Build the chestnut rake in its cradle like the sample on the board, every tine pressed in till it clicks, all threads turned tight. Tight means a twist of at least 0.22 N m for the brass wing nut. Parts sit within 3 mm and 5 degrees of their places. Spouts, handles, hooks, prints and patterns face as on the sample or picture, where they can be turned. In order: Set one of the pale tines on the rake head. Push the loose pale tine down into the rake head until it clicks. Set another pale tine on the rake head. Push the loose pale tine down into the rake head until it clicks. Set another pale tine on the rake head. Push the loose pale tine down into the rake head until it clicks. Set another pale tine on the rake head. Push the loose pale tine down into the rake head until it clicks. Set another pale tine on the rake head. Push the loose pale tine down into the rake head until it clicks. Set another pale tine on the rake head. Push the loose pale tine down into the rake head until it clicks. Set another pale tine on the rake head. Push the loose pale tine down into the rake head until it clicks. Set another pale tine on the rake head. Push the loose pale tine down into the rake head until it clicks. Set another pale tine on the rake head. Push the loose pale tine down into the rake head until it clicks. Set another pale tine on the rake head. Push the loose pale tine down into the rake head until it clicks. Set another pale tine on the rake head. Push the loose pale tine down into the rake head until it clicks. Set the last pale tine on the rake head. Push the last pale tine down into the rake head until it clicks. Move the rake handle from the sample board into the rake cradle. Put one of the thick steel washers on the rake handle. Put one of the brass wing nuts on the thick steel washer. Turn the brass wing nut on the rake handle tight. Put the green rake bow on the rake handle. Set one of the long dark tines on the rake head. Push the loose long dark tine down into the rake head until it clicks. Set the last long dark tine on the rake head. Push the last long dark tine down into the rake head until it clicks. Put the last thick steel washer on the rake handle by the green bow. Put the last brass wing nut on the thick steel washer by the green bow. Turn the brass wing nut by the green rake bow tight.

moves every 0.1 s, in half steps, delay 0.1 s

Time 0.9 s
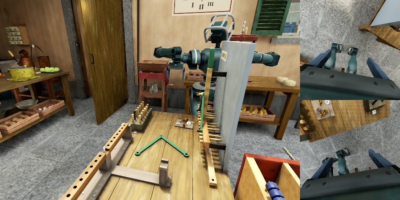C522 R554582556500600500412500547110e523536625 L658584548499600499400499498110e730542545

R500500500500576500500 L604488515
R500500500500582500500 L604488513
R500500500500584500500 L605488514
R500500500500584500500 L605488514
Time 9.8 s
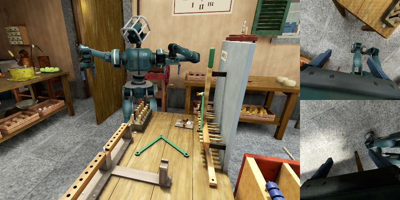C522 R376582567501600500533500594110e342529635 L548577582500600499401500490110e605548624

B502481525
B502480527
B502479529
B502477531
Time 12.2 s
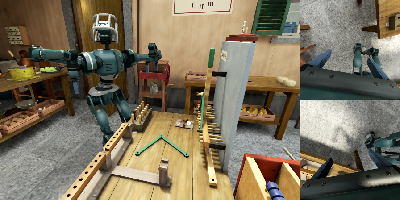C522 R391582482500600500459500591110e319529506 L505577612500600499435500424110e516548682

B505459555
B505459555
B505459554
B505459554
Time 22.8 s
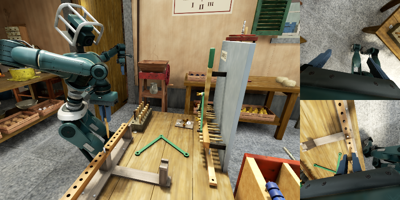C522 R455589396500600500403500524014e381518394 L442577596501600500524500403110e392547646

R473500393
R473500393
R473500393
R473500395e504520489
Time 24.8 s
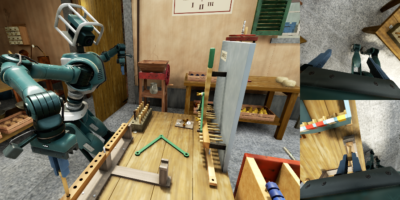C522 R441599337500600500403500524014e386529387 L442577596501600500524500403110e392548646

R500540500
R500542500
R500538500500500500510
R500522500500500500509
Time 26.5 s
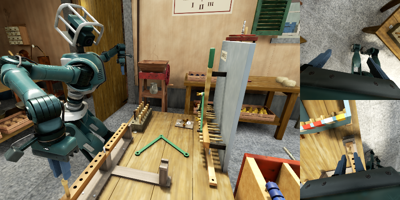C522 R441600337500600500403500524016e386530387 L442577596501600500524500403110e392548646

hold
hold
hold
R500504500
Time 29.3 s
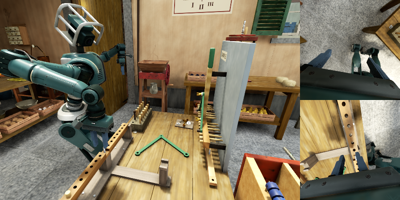C522 R457606385500600500403500524034e387525389 L442577596501600500524500403110e392548646

R535500604
R535500604e551518481
R535502601e561528478
R536502603e574532478
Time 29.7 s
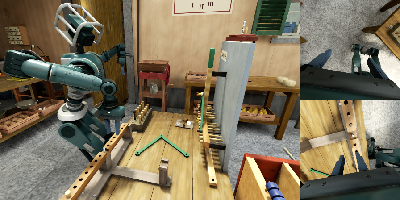C522 R465606408500600500403500524034e398528385 L442577596501600500524500403110e392548646

R536500603e586542479
R535500604e595556483
R535500601
R535502604
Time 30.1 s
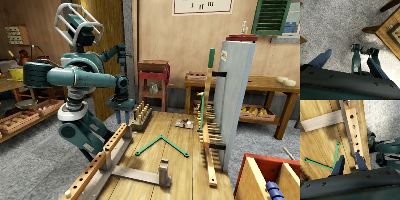C522 R473606432500600500403500524034e419540381 L442577596501600500524500403110e392548646

R535502604
R535502604
R537500604
R536500603e619576572
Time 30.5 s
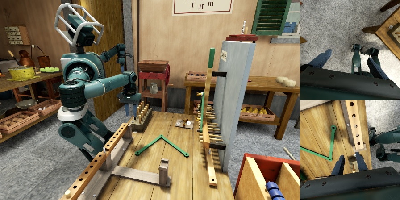C522 R479606452500600500403500525034e445560388 L442577596501600500524500403110e392548646

R533502600e604562577
R526514583500498500500e577546568
R520528562e549536552
R513540534
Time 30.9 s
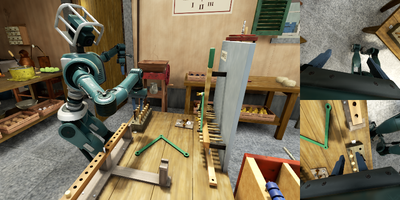C522 R486608471500600500403500524034e463570403 L442577596501600500524500403110e392548646

R505544515
R500530504
hold
R500502500
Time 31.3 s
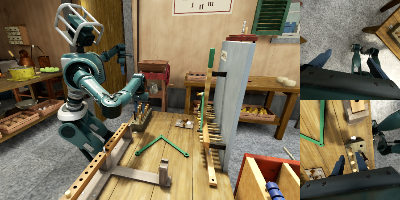C522 R487615474500600500403500524034e463573404 L442577596501600500524500403110e392548646

hold
hold
hold
R501516502
R502534504
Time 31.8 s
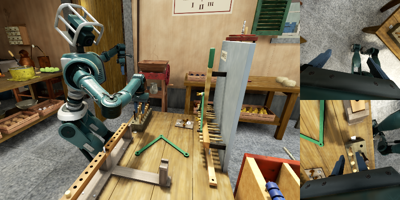C522 R487616474500600500403500524034e463574404 L442577596501600500524500403110e392548646

R500544504
R499540503
R500524500
hold
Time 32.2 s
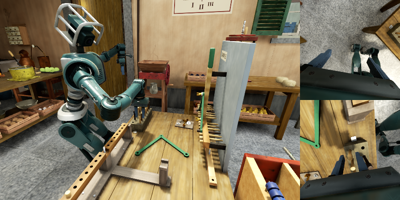C522 R487624475500600500403500524034e462576404 L442577596501600500524500403110e392548646

R500500500
R500500500500500500466
hold
hold
hold
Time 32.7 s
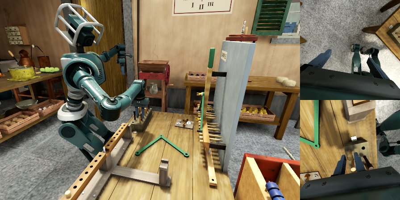C522 R487624475500600500403500524017e462576404 L442577596501600500524500403110e392548646

hold
hold
R500496500
R500474500
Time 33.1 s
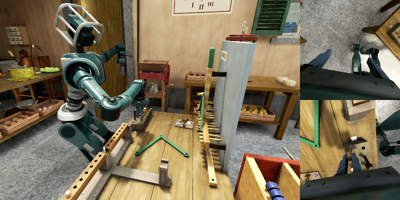C522 R487624475500600500403500524014e462576404 L442577596501600500524500403110e392548646

R500446500
R500416500
R499396498e521450503
R495390487e512428489
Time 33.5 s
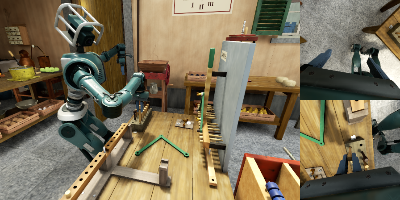C522 R487607475500600500403500524014e465570405 L442577596501600500524500403110e392548646

R487400466e492420475
R477424438e455432447
R470450414
R465476401
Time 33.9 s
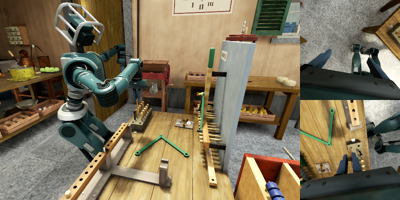C522 R482590460500600500403500524014e456556394 L442577596501600500524500403110e392547646

R464492395
R464498393
R464500393
R464500393
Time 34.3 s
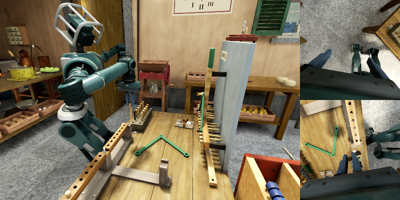C522 R475589440500600500403500524014e429548382 L442577596501600500524500403110e392547646

R463500391
R464500393500502500500e372470500
R462500394
R462500394
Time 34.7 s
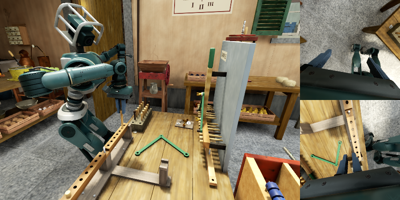C522 R466590414500600501403500525014e401540381 L442577596501600500524500403110e392548646

R463498391
R464500393
R464500393e440500519
R462500394e453506517
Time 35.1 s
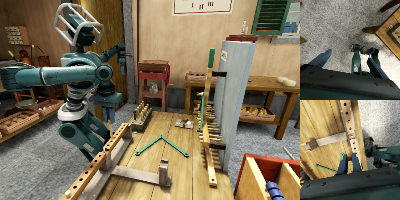C522 R459589391500600500403500525014e385538386 L442577596501600500524500403110e392548646

R462500394
R464500393
R464500393
R464500393
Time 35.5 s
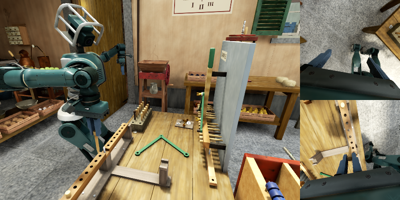C522 R452590371500600500403500525014e378538389 L442577596501600500524500403110e392548646

R464500395e499510498
R466502403
R470508414
R480520438
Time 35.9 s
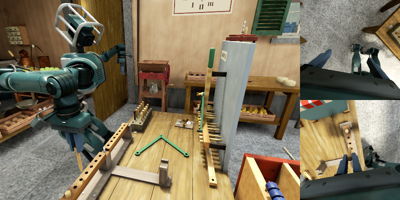C522 R444590350500600500403500525014e379539388 L442577596501600500524500403110e392548646

R488532463
R496524484
R499508494
hold
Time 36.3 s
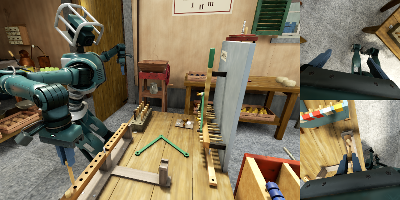C522 R443595344500600500403500524014e380540387 L442577596501600500524500403110e392548646

hold
hold
R503510501
R504520500
R502524499
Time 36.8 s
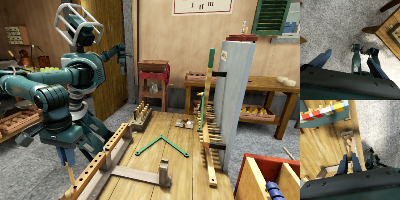C522 R443597344500600500403500524014e381541387 L442577596501600500524500403110e392548646

R502524499
R500532500
R500538500
R500540500
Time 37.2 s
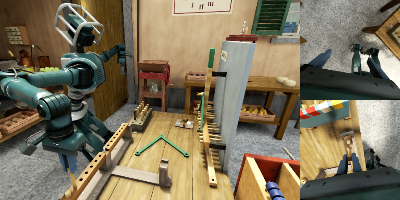C522 R443603344500600500403500525014e381542387 L442577596501600500524500403110e392548646

R500536500500500500510e503518496
R500522500500500500509e501516497
Re498504501
hold
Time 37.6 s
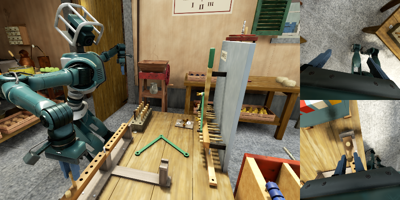C522 R443609344500600500403500524023e381545386 L442577596501600500524500403110e392547646

R500496500
R500482500
R498470501
R499462503
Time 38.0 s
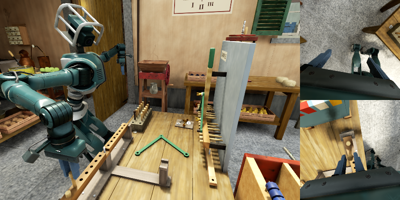C522 R443605344500600500403500524023e381543387 L442577596501600500524500403110e392548646

R499464503
R500478500
R500492500
hold
